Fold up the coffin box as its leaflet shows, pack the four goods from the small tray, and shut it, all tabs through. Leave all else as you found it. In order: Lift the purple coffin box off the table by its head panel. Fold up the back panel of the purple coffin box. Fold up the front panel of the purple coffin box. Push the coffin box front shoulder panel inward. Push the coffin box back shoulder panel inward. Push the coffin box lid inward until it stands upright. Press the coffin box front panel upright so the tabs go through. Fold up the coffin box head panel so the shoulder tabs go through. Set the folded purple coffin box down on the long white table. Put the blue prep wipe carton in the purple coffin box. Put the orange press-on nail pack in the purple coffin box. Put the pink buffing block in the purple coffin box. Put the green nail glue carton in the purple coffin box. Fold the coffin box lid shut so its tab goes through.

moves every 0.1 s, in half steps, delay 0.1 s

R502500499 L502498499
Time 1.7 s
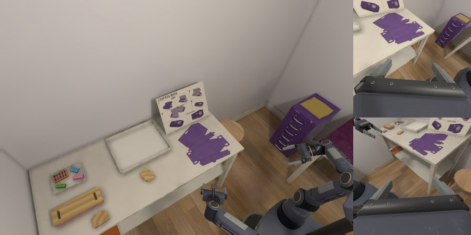C550 R688788417415553502509510599110e720724347 L566789365523561576597491478110e608729271

B505500497
B516499491
R498498501 B532497483
B545496475
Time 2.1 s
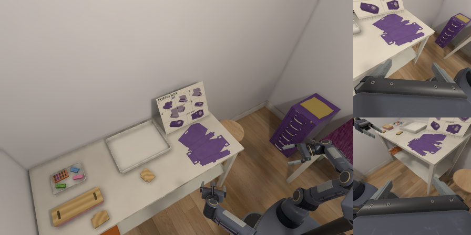C550 R688788419415553504510509599110e718724349 L565789370524561576597491476110e606729274

B555495470
B559495467
B557495469
R502500499 B548495473
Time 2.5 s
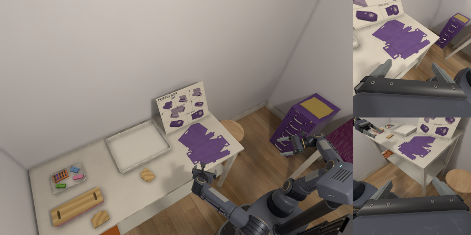C550 R682788436416553511519510598110e708724362 L556789397531561573594491468110e590729296

B537496479
B520498488
hold
hold
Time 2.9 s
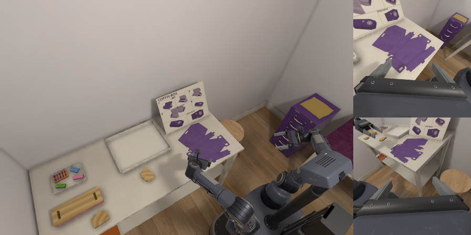C550 R681788446416553515524510597110e701724372 L552789414534561571593491463110e579729314

L499500498
hold
hold
hold
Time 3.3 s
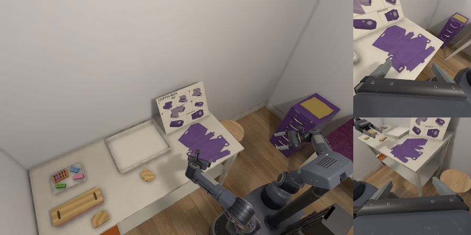C550 R681788446416553515524510597110e701724372 L552789413534561571593491463110e579729314

hold
R466506511503488495463 L502468514505508490460
R428514524505476488500 L506434532510516478460
R400522535507468483500 L506410546513522467460
R391524540509464481500 L508396552515526462500
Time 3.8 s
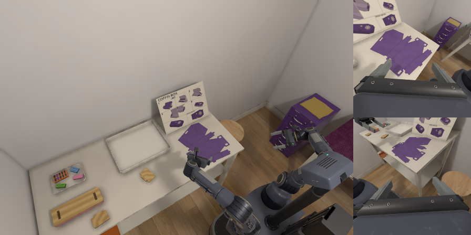C550 R674789448417556509516507598110e703724374 L553783416542556571590486458110e577730317

R383524542508462479500 L508388554517528461460
R381524543508460479500 L508386554517528461460
R385524542511462480500 L505402544515524466460
R385526542511462482500 L504422534512520471470
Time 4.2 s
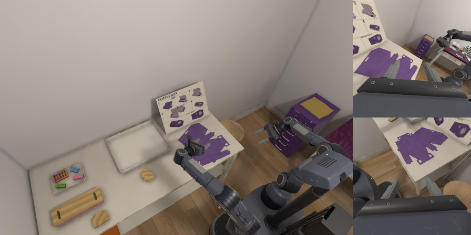C550 R650794457427567491489502599073e712726392 L554761428567534565574469440060e567736331

R383532542509462482500 L503452518509512481500
R388538543509462481500 L502480506
R390546543509468482500
R392554542508472485500
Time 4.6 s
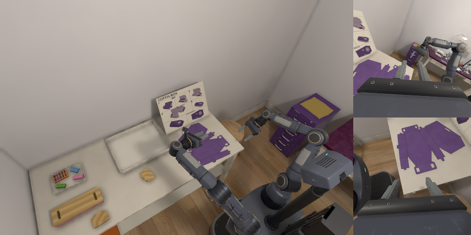C550 R627801465441577476462500593073e710736421 L554751432577521560563463432030e562741339

R408554535505478488500
R427546529505484490500
R459528515505490494500
R485512505
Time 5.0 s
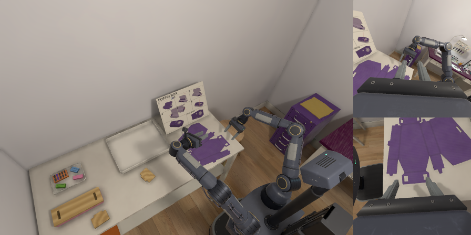C550 R608812473453583470447501585073e694748441 L554751432577521560563463432030e562741339

hold
hold
hold
hold
R502496499
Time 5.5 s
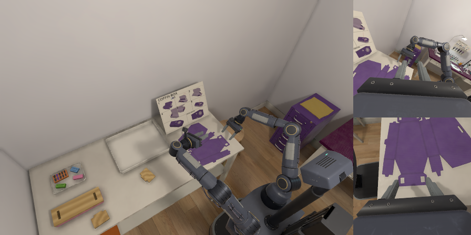C550 R605813474454584470446500584073e692749442 L554751432577521560563463432030e562741339

hold
hold
hold
R491524490500502500500
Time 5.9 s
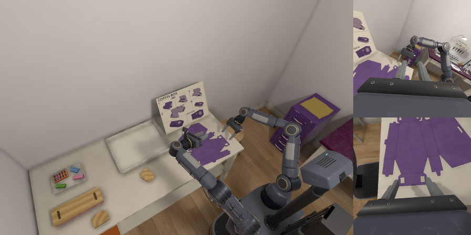C550 R605813474454584470446500584073e692749442 L554751432577521560563463432030e562741339

R483550484e496516514
R483558484501502502500
R488548489
R496534493
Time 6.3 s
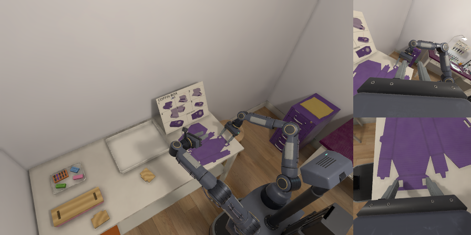C550 R603822472454584471447500585073e691751444 L554751432577521560563463432030e562741339

R499524498500500500479
R502512499
R499504498
L502498499
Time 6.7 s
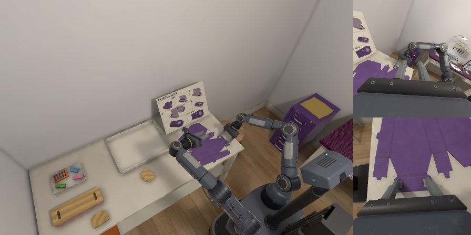C550 R602826471454584471447500585063e691753445 L554751432577521560563463432030e562741339

hold
hold
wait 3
R501486496512500505500
R501470491524500511500
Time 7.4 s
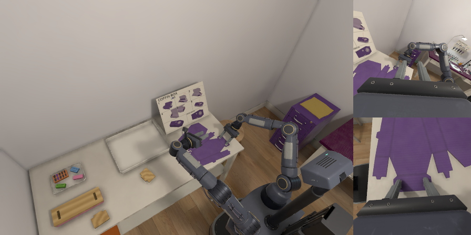C550 R602826471454584471447500585060e690753445 L554751432577521560563463432030e562741339

R503450489536500516500
R507442487541500519500
R510440484544500520500
R511442480546500521500
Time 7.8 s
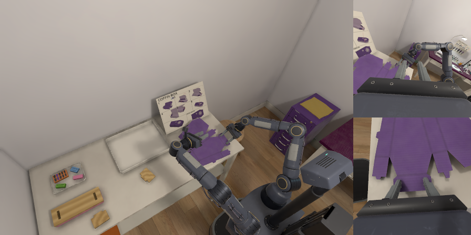C550 R602818469445583490448476582060e697744436 L554751432577521560563463432030e562741339

R511446476544500520500
R513450473544500520500
R514454471544500520500
R514460471542500520500
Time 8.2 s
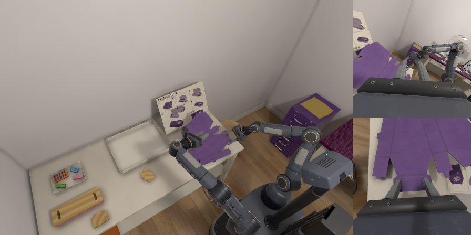C550 R605807465433573516454444569060e706734419 L554751432577521560563463432030e562741339

R512468477532500515500
R511478488521500512500
R508484493514498510500
R509486495511498509500
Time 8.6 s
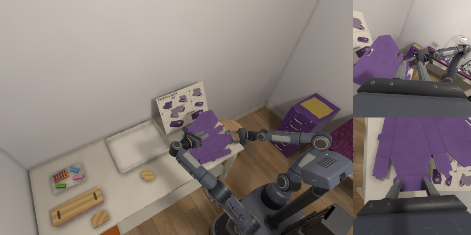C550 R607800460426559531462424553060e712730408 L554751432577521560563463432030e562741339

R508486493511498509500
R509486495511500509500
R510490499508498512500
R511486503502494518500
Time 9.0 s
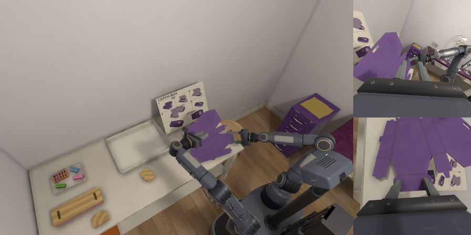C550 R609798460422552535467418547060e715731406 L554751432577521560563463432030e562741339

R515482508497494524500
R516480510498494526500
R515480514497490530500
R519476521495488539500
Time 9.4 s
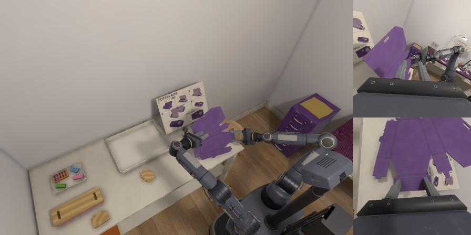C550 R611795461414540532477414546060e729741416 L554751432577521560563463432030e562741339

R525476526493486546500
R524476524493488546500
R515484516495492531500
R506492505498496513500
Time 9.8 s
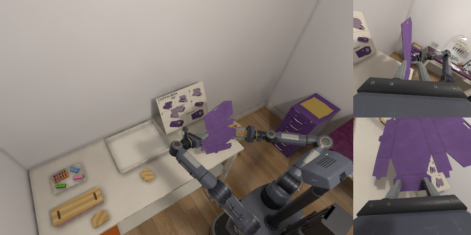C550 R616791466404513523499412548060e747772432 L554751432577521560563463432030e562741339

hold
hold
hold
hold
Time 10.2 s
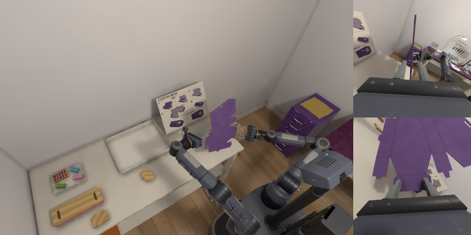C550 R616790467403508521503413549060e749779434 L554751432577521560563463432030e562741339

hold
R499498496
hold
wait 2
L523498514499500503500
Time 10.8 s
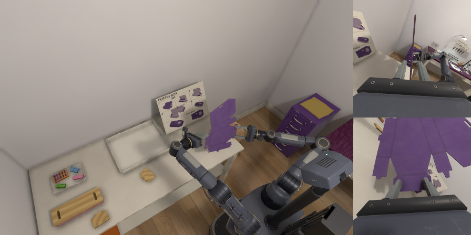C550 R616790467403508521503413549060e749779435 L554751432577521560563463432030e562741339

L545500530497500503500
L559504540
L554508540
L544508533
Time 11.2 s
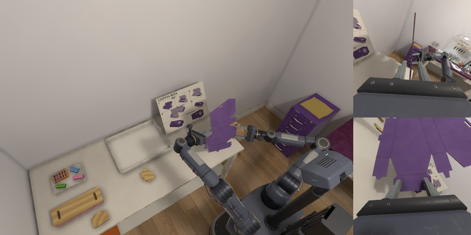C550 R616790467403508521503413549060e749779435 L562751438577523560564463432030e564740340

L532506523500498500470
L518504511
L507500502
hold
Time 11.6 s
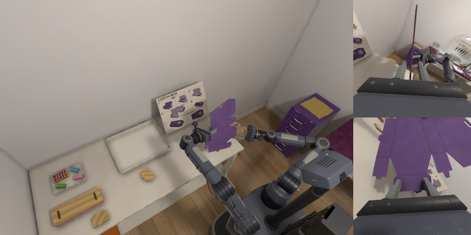C550 R616790467403508521503413549060e749779435 L569753444576523561564463433030e566739342

hold
hold
hold
hold
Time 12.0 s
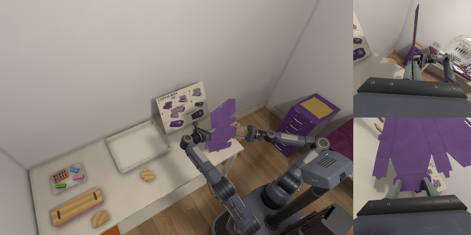C550 R616790467403508521503413549060e749779435 L569753444576523560564463433002e566739342

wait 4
L499498496
hold
hold
L504498492517506516500
L509496489537512531500
L511496482553516544500
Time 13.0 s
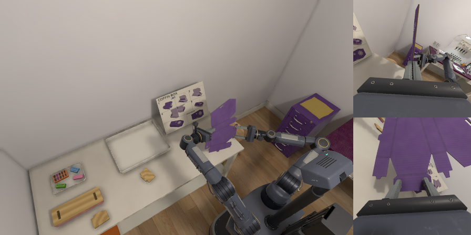C550 R616790467403508521503413549060e749779435 L569753443577522560564468430001e566739342

L512498479565520553500
L512502477570520556500
L512508477572522557500
L512510477573522559500
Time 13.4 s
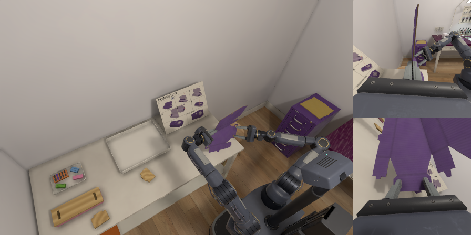C550 R616790467403508521503413549060e749779435 L572753440576522560556523421001e567737337

L511514480576524562500
L507516481576524562500
L503518484573522559500
L502520487572520557500
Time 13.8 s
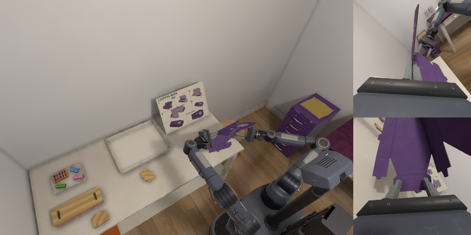C550 R616790467403508521503413549060e749779435 L574755436577523560522578442001e567736332

L499520490567520555500
L498520492562518550500
L496516495553516542500
L497512497539512532500
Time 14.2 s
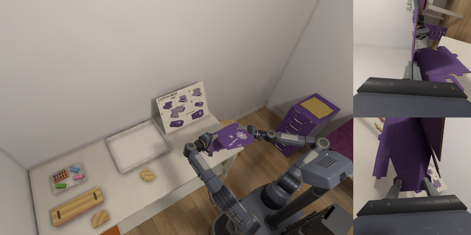C550 R616790467403509521503413549060e748778435 L574760434577523560482597486001e565737330

L497508499528508523500
L499504498514504512500
L499500498501500502500
L503490497476492482500
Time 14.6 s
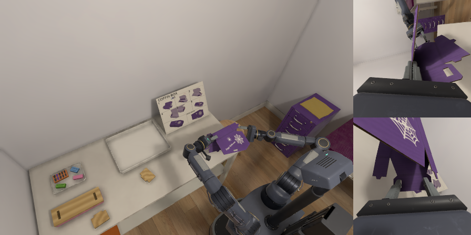C550 R616790467403508521503413549060e749779435 L573762434577523560465593509001e564738330

L504482499450484461500
L504476501428478445500
L502472506417476436500
L499474509414474432500
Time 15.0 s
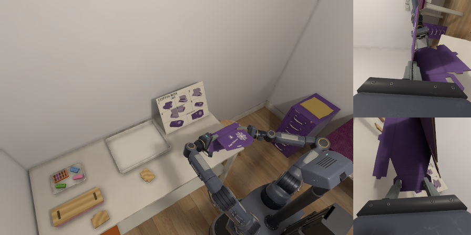C550 R616790467403508521503413549060e748779435 L574759435577523560489597477001e565737330

L497478509420476439529
L498486507450484461500e509496514
L499494503478492484500
hold
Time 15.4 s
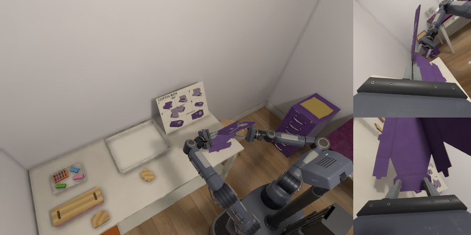C550 R616790467403508521503413549060e748779435 L574755437577523560531568434001e567736333

hold
hold
hold
hold
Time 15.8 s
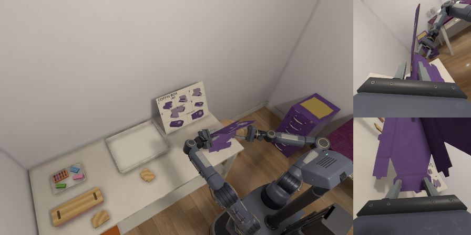C550 R616790467403508521503413549060e749779435 L573754437576523560533567433030e567736333

hold
L470486472
L442478447503500501500
L431486433514506512500
L443502436531516526500
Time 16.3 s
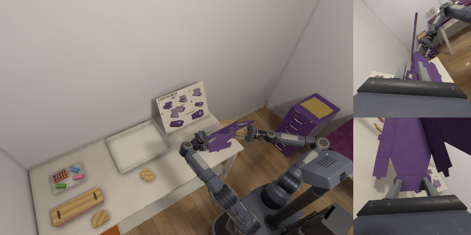C550 R616790467403508521503413549060e749779435 L566752430576523561532568434030e567736331

L461518447551528543500
L476528462565536555500
L484536469573538561500
L487540473574538563500
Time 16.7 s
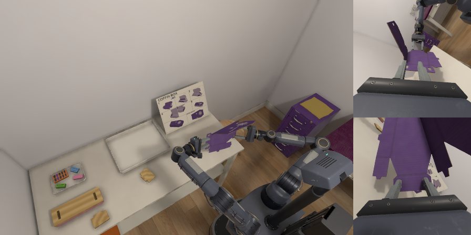C550 R616790467403508521503413549060e749779435 L558756420580527554494593463030e563738329

L491542478572538564500
L490544482572540564500
L491546486571540562500
L493548490573540561500
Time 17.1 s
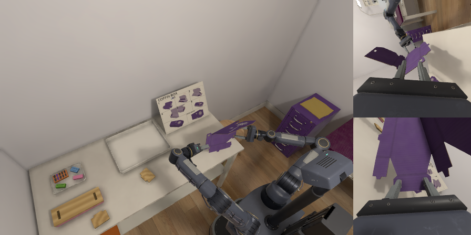C550 R616790467403508521503413549060e749779435 L556765416580537548449584520030e560740328

L501552497571538560500
L513556507565534555500
L539556524540520536500
L559550536515508514500
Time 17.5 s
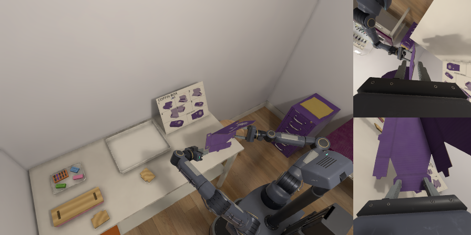C550 R616790467403508521503413549060e749779435 L557777417575545548435539565030e559740327

L561538534
L543524522500500500470
L523512512
L510506505
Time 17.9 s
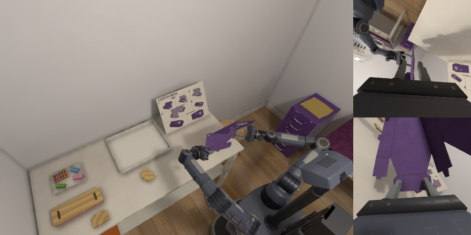C550 R616790467403508521503413549060e749779435 L568784424575546548435535567030e560740328

hold
hold
hold
hold
hold
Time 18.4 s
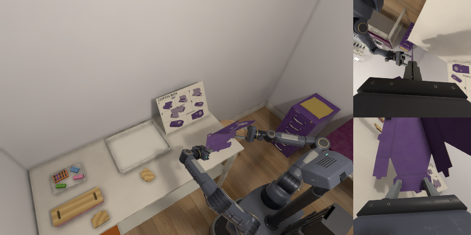C550 R616790467403508521503413549060e749779435 L568785424575546548435535567001e560740328

L505494494482490489500
L510492491463478476500
L513488488445466465500
L515484487434460456500
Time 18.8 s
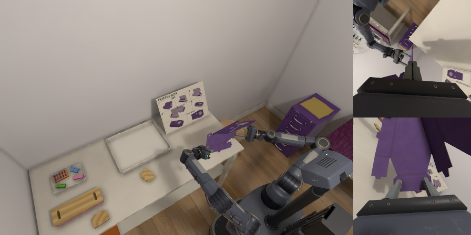C550 R616790467403508521503413549060e749779435 L569784423574546548433553553001e561739328

L516480491426456452500
L517476495421452449500
L514474498419452448500
L513474502419452448500
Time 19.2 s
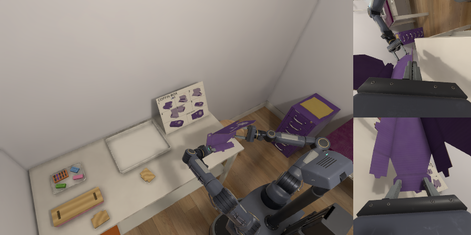C550 R616790467403508521504413550060e749779435 L572780422574546548450586494001e566736327

R499498498504500499500 L508476506421452449500
L507478508426454452500
L503480510434460456500
L501484510444468463500
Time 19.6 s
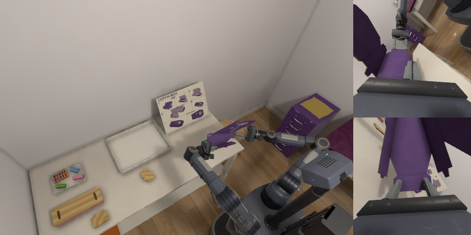C550 R616790467403508522504413549060e749779435 L574775424574546548492578438001e569734328

L500488508460476473500
L501492504473484481500
L501496502486492490500
L501498497499500498500
